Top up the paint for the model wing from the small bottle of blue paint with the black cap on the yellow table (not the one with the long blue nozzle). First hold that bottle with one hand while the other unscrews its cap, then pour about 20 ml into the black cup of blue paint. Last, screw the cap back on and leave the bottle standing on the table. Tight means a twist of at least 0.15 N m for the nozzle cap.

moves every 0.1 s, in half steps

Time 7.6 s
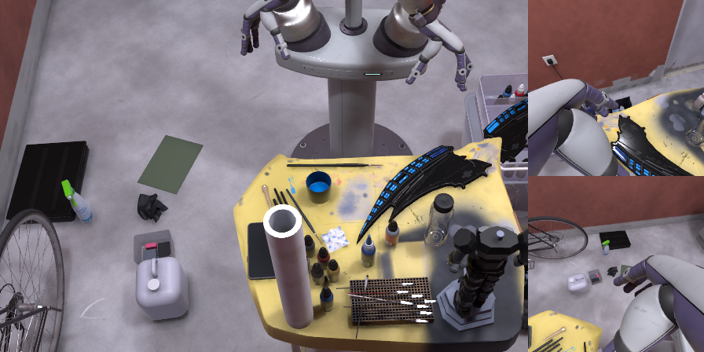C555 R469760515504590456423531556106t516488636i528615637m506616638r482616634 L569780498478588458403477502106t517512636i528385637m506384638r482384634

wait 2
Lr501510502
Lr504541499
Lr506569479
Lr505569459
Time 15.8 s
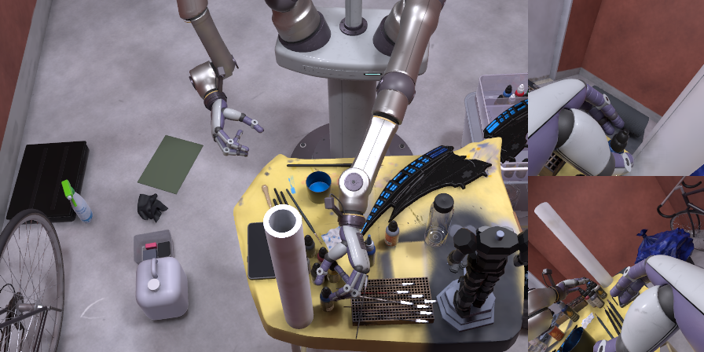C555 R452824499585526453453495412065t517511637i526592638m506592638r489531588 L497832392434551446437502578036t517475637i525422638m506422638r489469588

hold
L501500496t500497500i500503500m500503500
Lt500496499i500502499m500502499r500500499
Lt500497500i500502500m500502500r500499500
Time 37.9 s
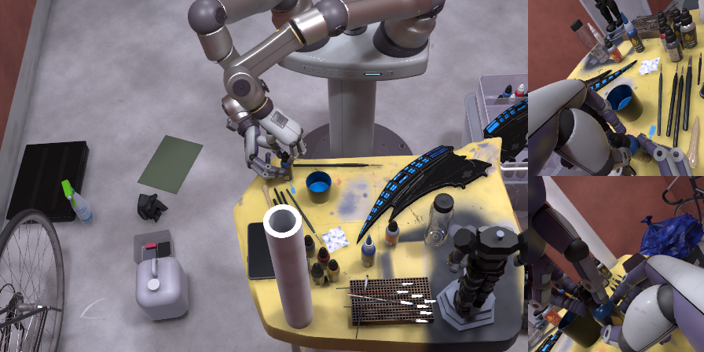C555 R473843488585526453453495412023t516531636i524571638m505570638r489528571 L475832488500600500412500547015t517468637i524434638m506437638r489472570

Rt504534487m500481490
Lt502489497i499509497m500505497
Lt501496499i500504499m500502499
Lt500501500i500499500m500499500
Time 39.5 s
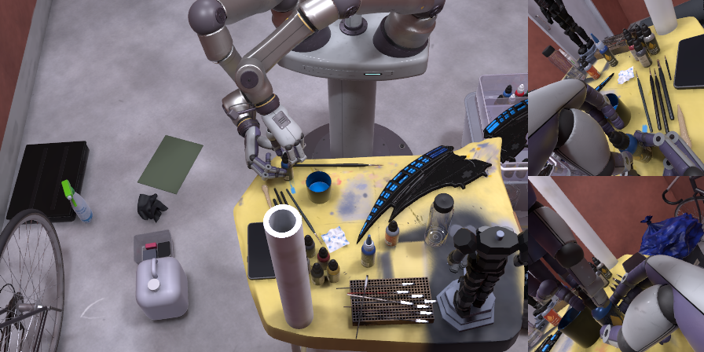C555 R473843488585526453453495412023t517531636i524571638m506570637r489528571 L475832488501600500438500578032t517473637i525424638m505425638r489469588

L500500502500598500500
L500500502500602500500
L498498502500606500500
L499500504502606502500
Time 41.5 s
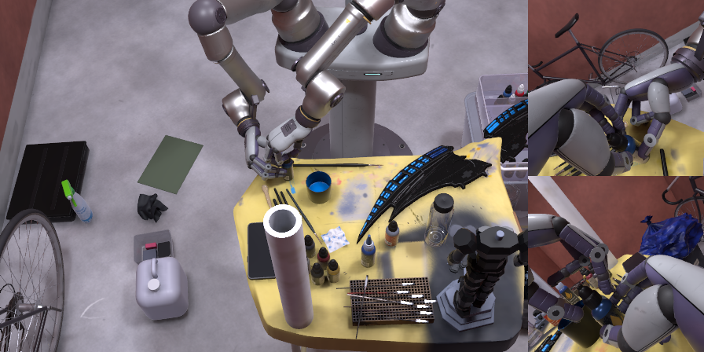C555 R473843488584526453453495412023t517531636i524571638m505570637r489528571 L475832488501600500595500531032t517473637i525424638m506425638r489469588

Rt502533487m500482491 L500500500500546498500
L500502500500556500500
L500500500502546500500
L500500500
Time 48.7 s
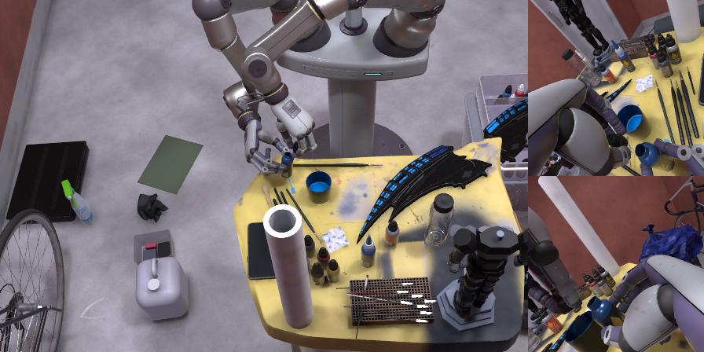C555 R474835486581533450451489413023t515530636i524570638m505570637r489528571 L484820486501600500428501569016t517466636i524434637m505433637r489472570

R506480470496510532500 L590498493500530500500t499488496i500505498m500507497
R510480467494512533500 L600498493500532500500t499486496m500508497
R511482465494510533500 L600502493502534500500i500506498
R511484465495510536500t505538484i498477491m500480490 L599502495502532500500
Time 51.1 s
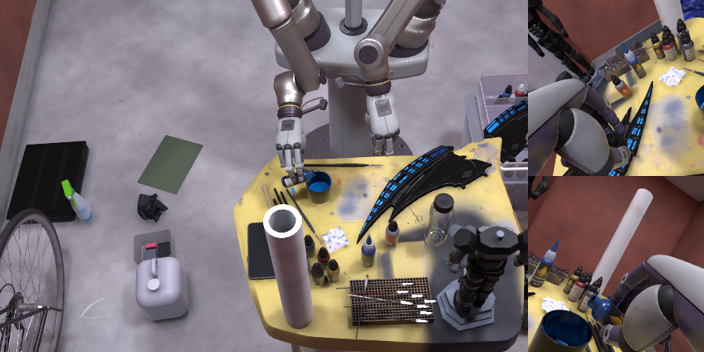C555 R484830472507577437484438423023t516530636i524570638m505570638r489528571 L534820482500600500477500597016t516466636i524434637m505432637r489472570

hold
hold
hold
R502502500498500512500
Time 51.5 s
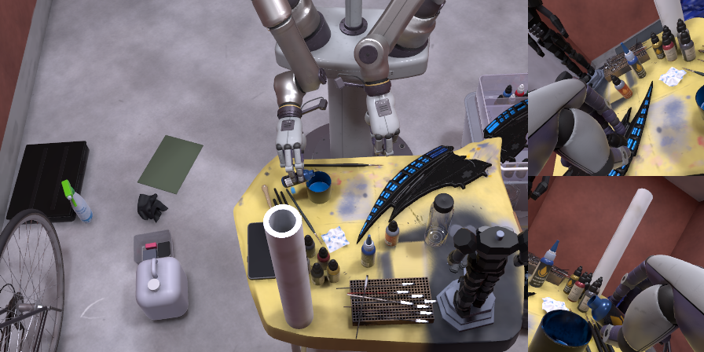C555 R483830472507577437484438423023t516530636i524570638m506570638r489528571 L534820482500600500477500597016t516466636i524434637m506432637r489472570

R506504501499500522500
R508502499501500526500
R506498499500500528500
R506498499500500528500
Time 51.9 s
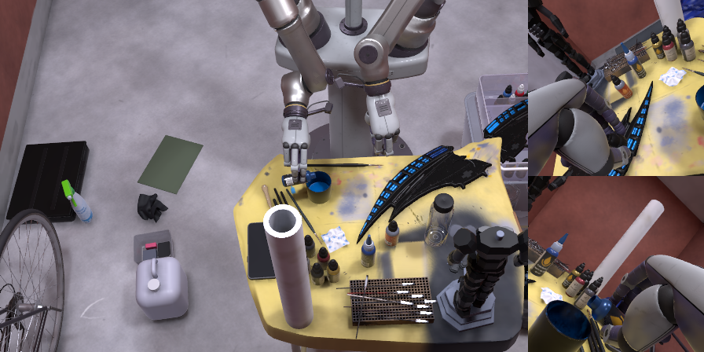C555 R484831472490577436498436423023t516530636i524570638m505570638r489528571 L534820482501600500477500597016t516466636i524434637m505432637r489472570

R506498501500500528500 Lt500491498
R506496501498500528500
R508494501499500526500
R504496499500500516500
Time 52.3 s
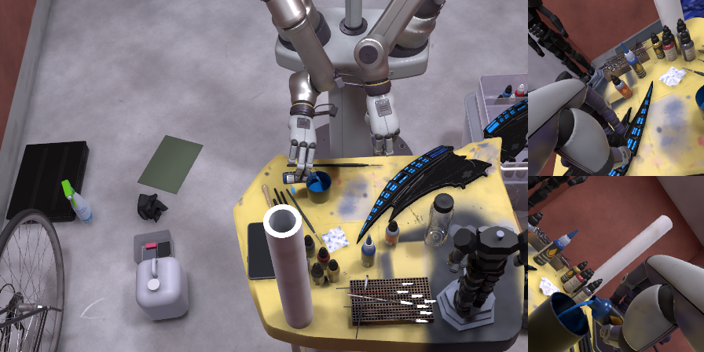C555 R485830472476573436510436424023t516530636i524570638m505570638r489528571 L534820482501600500477500597016t516466636i524435637m506432637r489472570

hold
hold
hold
hold
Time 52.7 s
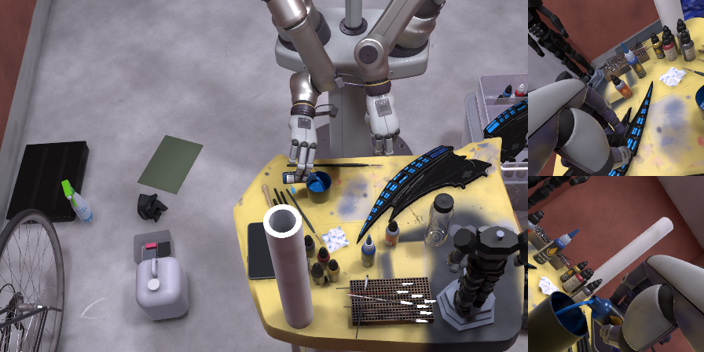C555 R485830472475573436511436424023t516530636i524570638m506570638r489528571 L534820482500600500477500597016t516466636i524435637m506432637r489472570

hold
hold
hold
hold
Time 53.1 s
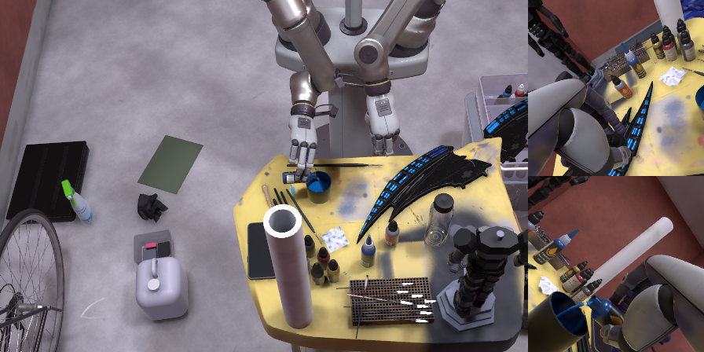C555 R485830472475573436511436424023t516530636i524570638m505570638r489528571 L534820482500600500477500597016t516466636i524435637m506432637r489472570

hold
hold
hold
hold
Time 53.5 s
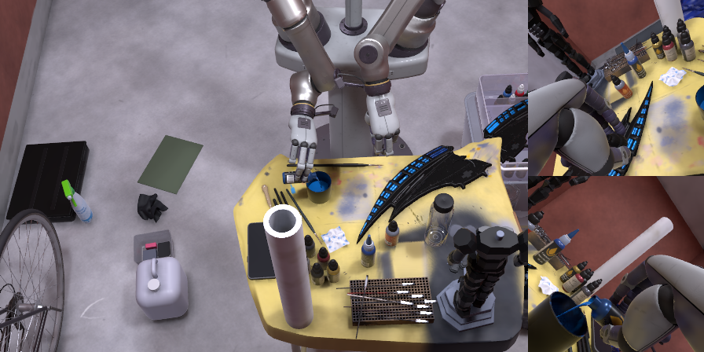C555 R485830472475573436511436424023t516530636i524570638m506570638r489528571 L534820482500600500477500597016t516466636i524435637m506432637r489472570

hold
hold
hold
hold
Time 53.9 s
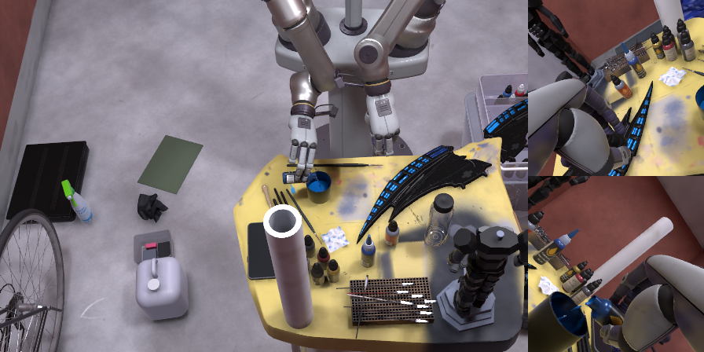C555 R485830472475573436511436424023t516530636i524570638m505570638r489528571 L534820482500600500477500597016t516466636i524435637m506432637r489472570

hold
hold
hold
R496504501500500486500
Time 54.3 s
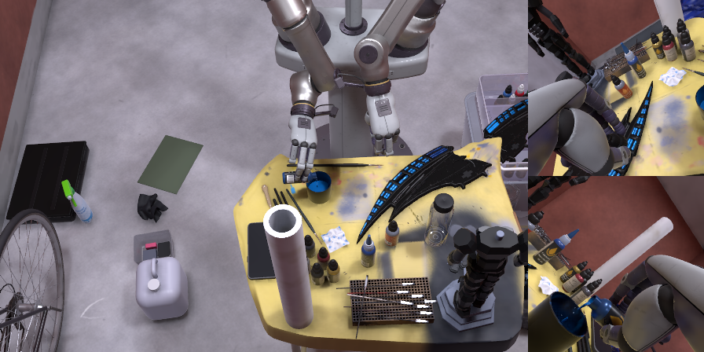C555 R485830472476573436510436424023t516530636i524570638m505570638r489528571 L534820482500600500477500597016t516466636i524435637m505432637r489472570

R492506501500500470500 Lt501490497
R490504501501500462500
R492502501501500462500
R492500501501500464500
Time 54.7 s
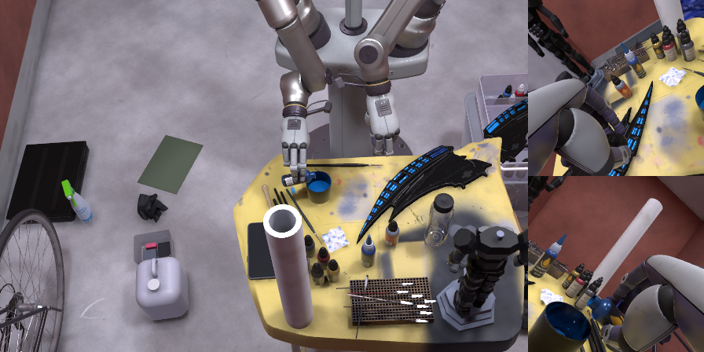C555 R484831472497577436492436423023t516530636i524570638m506570638r489528571 L534820482500600500477500597016t518465636i524434637m506432637r489472570

R492498499500500466500
R494498499499500478500
hold
hold
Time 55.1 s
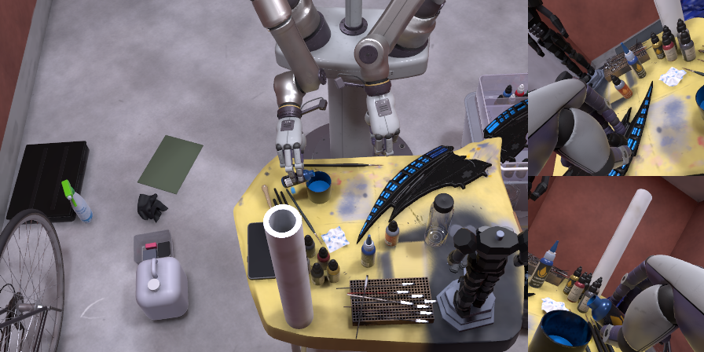C555 R483830472507577436484438423023t516530636i524570638m506570638r489528571 L534820482500600500477500597016t518465636i524434637m505432637r489472570

hold
hold
hold
hold
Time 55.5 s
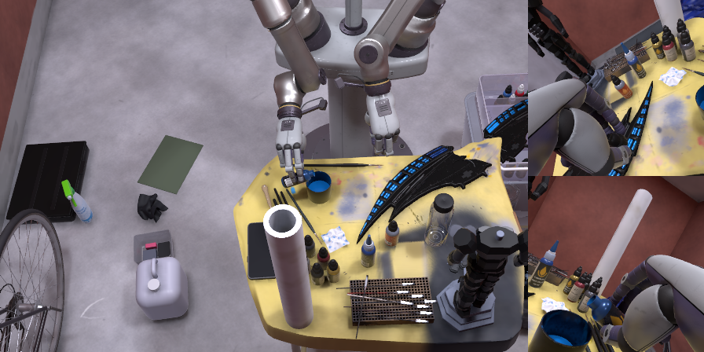C555 R483830472507577436484438423023t516530636i524570638m505570638r489528571 L534820482500600500477500597016t518465636i524434637m505432637r489472570

hold
Lt499491498
R500500500500500498500
R496498499501500492500
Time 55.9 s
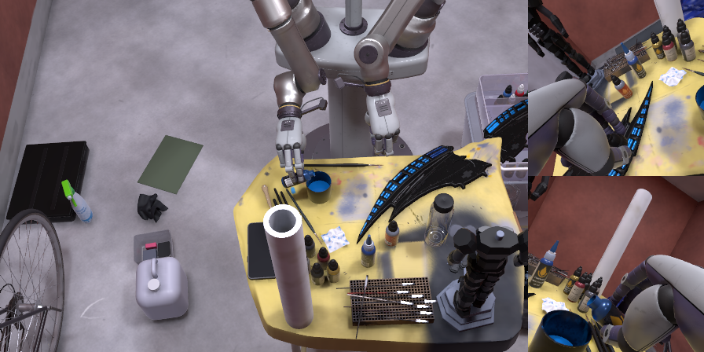C555 R483830472508577436483438423023t516530636i524570638m506570638r489528571 L534820482500600500477500597016t517466636i524434637m506432637r489472570

R492498501500500484500
R490498501499500478500
R486498500500500472500
R484498500500500466500
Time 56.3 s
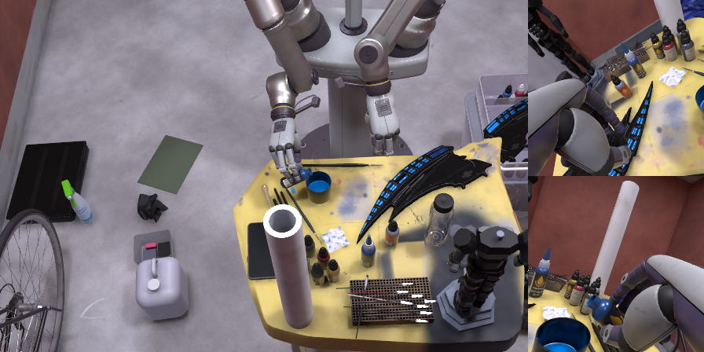C555 R481830472522574437472442423023t516530636i524570638m505570638r489528571 L534820482500600500477500597016t517466637i524434637m506432637r489472570

R482498500501500464500 L496500499
R480500499501500464500 L480500501500494500500
R480502501499500464500 L459498503500486500500
R479504503499498464500 L439498504500480500500
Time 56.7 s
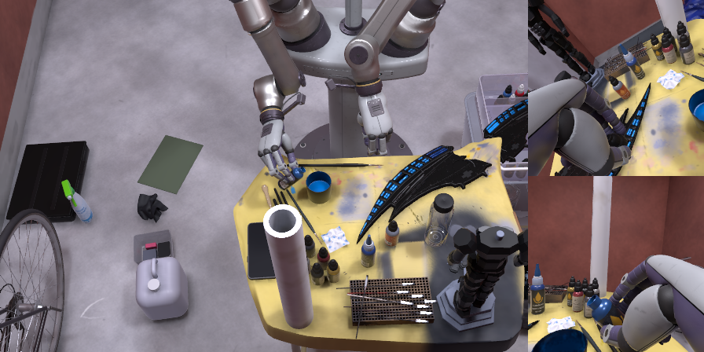C555 R479830472539567437459451423023t516530636i524570638m506570638r489528571 L530820483500600500472500596016t517466637i524434637m505432637r489472570

R481504506501498464500 L427498505500476500500
R482508514503496462500 L412500507500472500500
R487510523505492462500 L404498508500468500500t499489497i500504499m500507497
R488514529505490464500 L402498508500468500500t499487496i500505499m500508497
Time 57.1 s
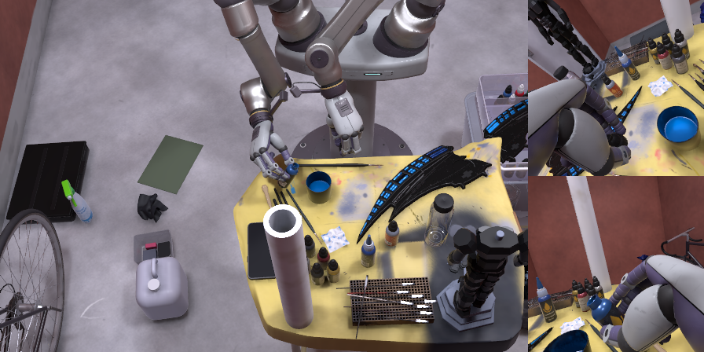C555 R476831476560553441450468420023t516530636i524570638m505570638r489528571 L510820484500600500450500587016t517466636i524434637m505432637r489472570

R490514533504490466500 L402498508500468500500t499486496
R490516533506490467500 L400500507500468500500m500509496
R490516531506490467500 L404498508500468500500i500505498
R492516529504490468500 L410498507500470500500i500506498
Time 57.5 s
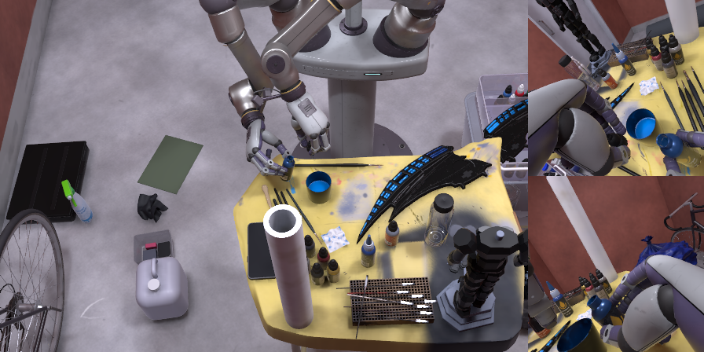C555 R474834483576539447449484415023t516530636i524570638m506570638r489528571 L489819486500600500431500573015t517465636i524435638m506432637r489472570

R492514527504490470500 L419500506500474500500
R493514523503492474500 L431506505500478500500
R493518519503494480500 L445512505500482500500
R496528512502496488500 L467524502500488500500
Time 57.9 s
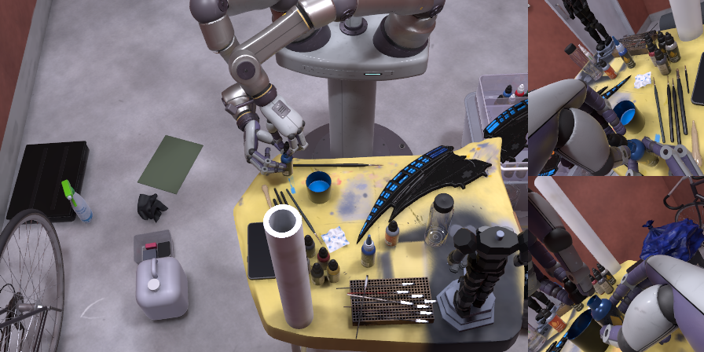C555 R473837488584526452452495412023t516530636i524570638m506570638r489528571 L475821487501600500421500561015t517465636i524435637m505432637r489472570

R497536506 L484534500
R500532500 L496534498t499488497i500504499m500508497
R500524500 L500526500t499491497i500503499m500506497
R500512500500500500500 L500514500
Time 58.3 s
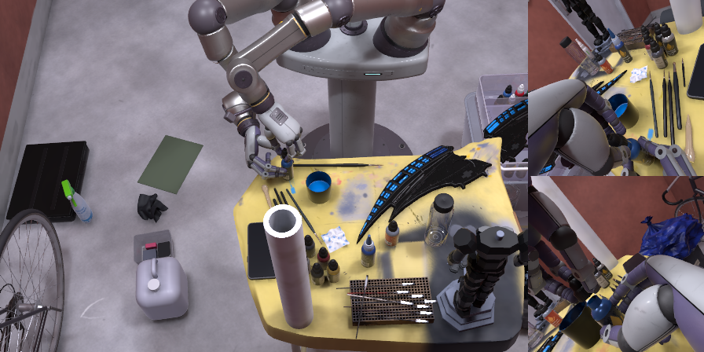C555 R473843488585525453452495412023t516530636i524570638m506570638r489528571 L474828487501600500420500560016t517466636i524434638m505432637r489472570

hold
hold
hold
hold
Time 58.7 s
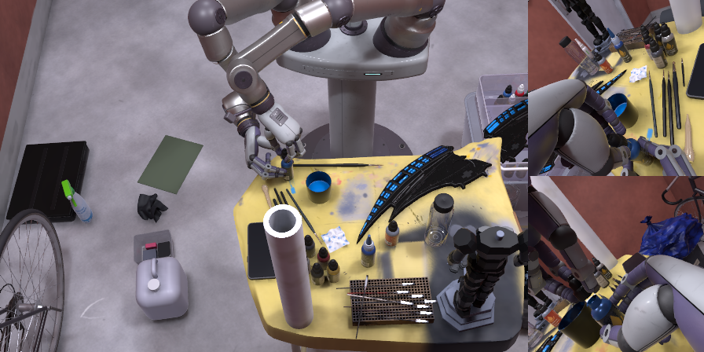C555 R473843488585525453452495412023t517530636i524570638m505570638r489528571 L474828487501600500420500560016t517466636i524434637m505432637r489472570

hold
hold
L500504498
L500510498
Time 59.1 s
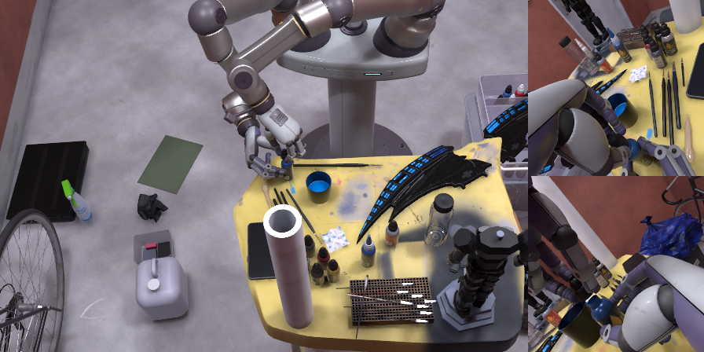C555 R473843488585525453452495412023t517530636i524570638m505570638r489528571 L474828487501600500420500560016t517466636i524434637m506432637r489472570

L500512500
L500510500
L500506500
L500506500
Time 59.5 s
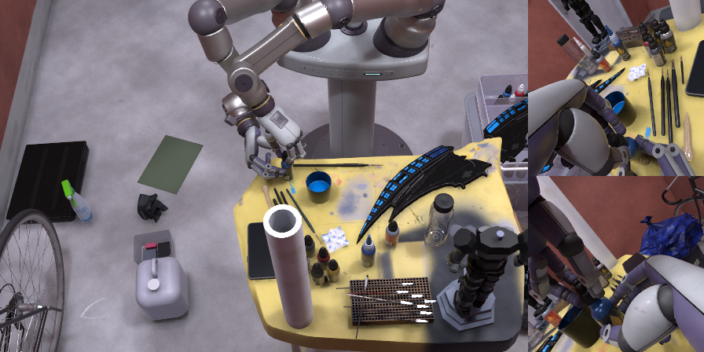C555 R473843488585525453452495412023t517530636i524570638m506570638r489528571 L474830487501600500420500560016t517466636i524434637m505432637r489472570

L500504500
L500504500
L500504500
Lt499489497m500507498
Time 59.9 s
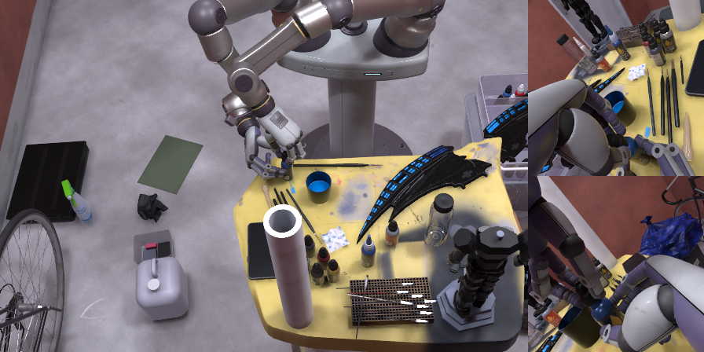C555 R473843488585525453452495412023t517531636i524571638m506570638r489528571 L474831487500600500420500560016t517466636i524435637m505433637r489472570

Lt500487497i500504499
Lt500485496i500505498m500508497
hold
L500502500
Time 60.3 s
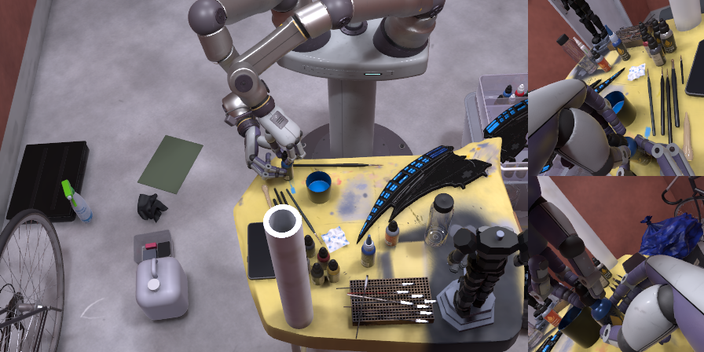C555 R473843488585525453452495412023t517531636i524571638m506570638r489528571 L474831487501600500420500560015t517465636i524435637m505432637r489472570

L500500498i500505499
L500502498
L500504498t500488497i500504499m500507497
L502504498t499490497i500503499
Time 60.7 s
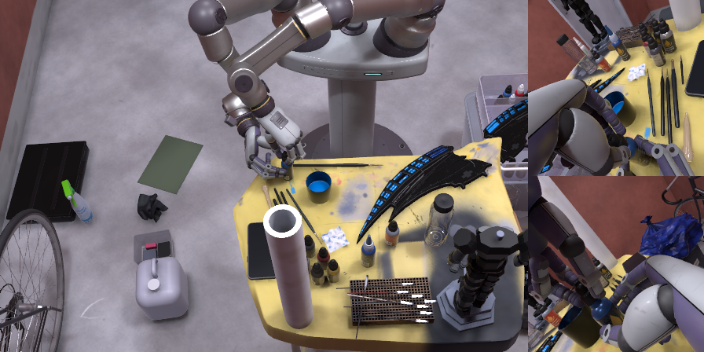C555 R473843488585525453452495412023t517531636i524571639m506570638r489528571 L474831487501600500420500560015t517466636i524435637m506433637r489472570

L502504496t500488497i500504499
Lt500486496m500508497
Lt500485496
Rt503538484 Lt500490497i500502499m500506498
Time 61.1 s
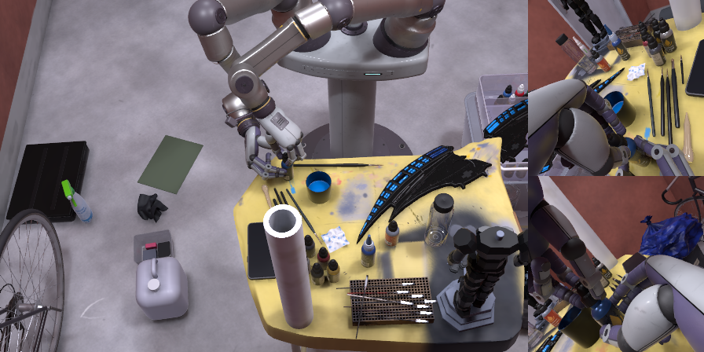C555 R473843488585525453452495412023t517531636i524571639m506569638r489528571 L474831486501600500420500560015t517465636i524435638m506432638r489472570

Lt500490497i500503499
Lt500487496i500504498m500508497
L500504502t500485495i500505498m500509496
L499508504
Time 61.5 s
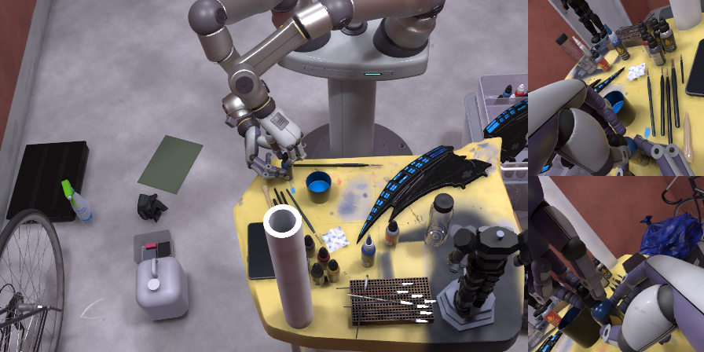C555 R473843488585525453452495412023t517530636i524571638m506569638r489528571 L474832487500600500420500560015t517465636i524435637m506432638r489472570

Lt500488497i500504499m500507497
L498502500500502500500t499491497i500503499
L498502500500520500500t500489497
L498502502500540500500t500487497i500504499m500508497
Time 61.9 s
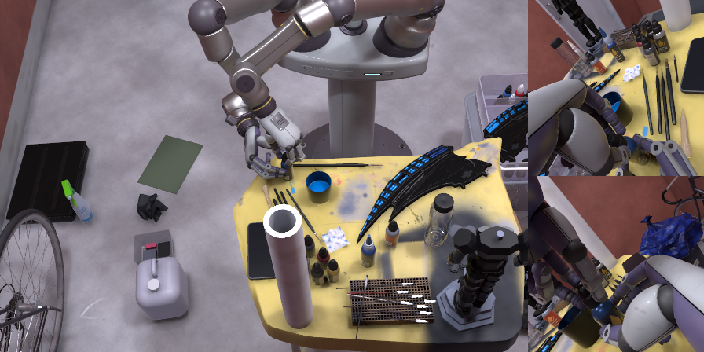C555 R473843488585525453452495412023t517530636i524571638m506569638r489528571 L474832487501600500424500565015t517465636i524434637m505432638r489472570

L500502502500560500500t500489497m500507497
L500502502500574500500t499491497i500503499m500506497
L500502502500580500500t499489497i500504499m500507497
L498502504500584500500t499487497i500505499m500508497
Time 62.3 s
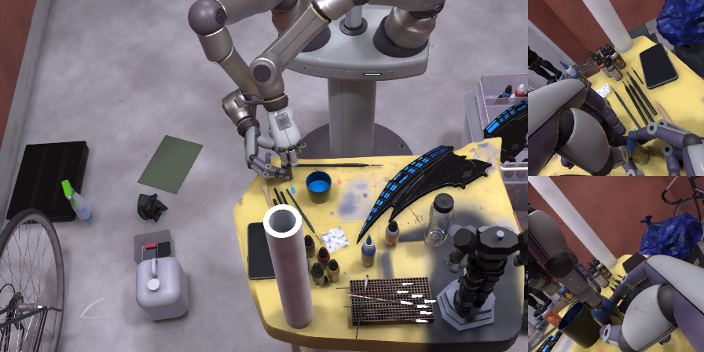C555 R473843488585525453452495412023t517530636i524571638m506569638r489528571 L474832487501600500472500596015t517465636i524434637m506433637r489472570

L499502504500588500500t499486496
L501502504500588502500
L501502504502586502500i500505498m500509496
L501502504502586500500
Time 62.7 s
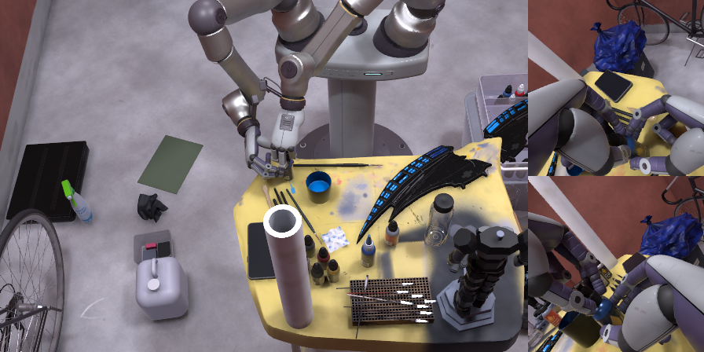C555 R473843488585525453452495412023t517530636i524570638m506569638r489528571 L474832488501600500536500593015t517465636i524434638m505432638r489472570

L501502504502582500500
L504502502502576500500
L502502500502560502500
L500502498500542502500
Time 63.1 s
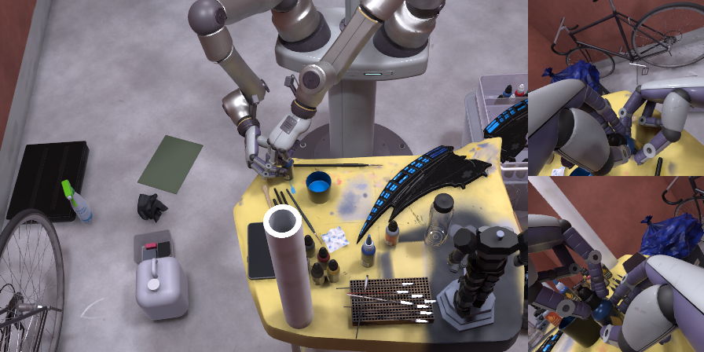C555 R473843488585525453453495412023t516530637i524570638m506569638r489528571 L474832489501600500576500565015t517465636i524434637m506432638r489472570

R500502498 L500502498500526500500
L500502498500516500500
L500500498500512500500
L500500498500510500500
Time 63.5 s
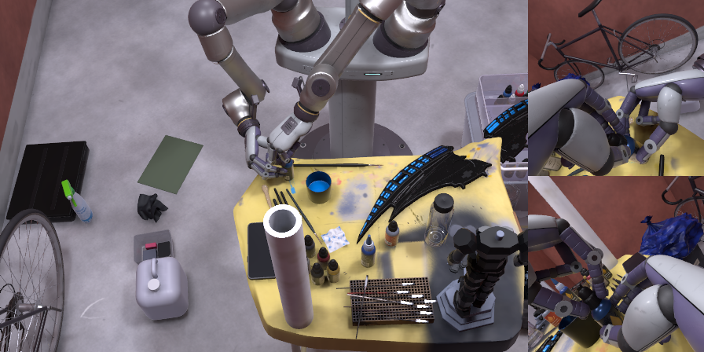C555 R473843488585525453452495412023t517530637i524570638m505569638r489528571 L474832488500600499584501555015t517465636i524434637m505432638r489472570

L500502498502510498500t498489497i500504499m500508497
L500500498502510498500t498492497i500503499m500507497
L502500498502514498500t498491497i500504499
L500502500502518498500
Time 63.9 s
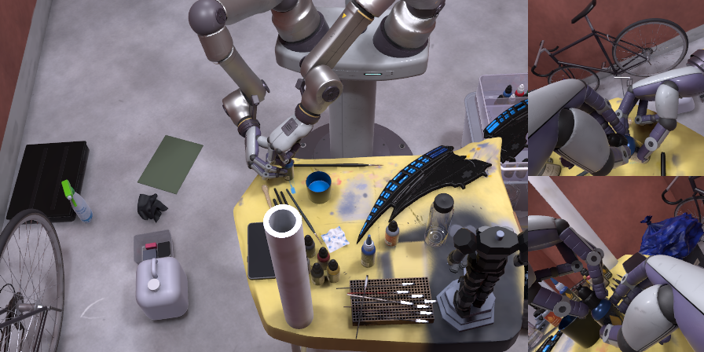C555 R474843488585525453452495412023t517530637i524570638m506569638r489528571 L475832488500600500588500548015t517465636i524434637m506432638r489472570

L500502502500522498500
L502502502500524498500i500503499
L502502500500530498500
L502502500500536498500t498489497i500504499
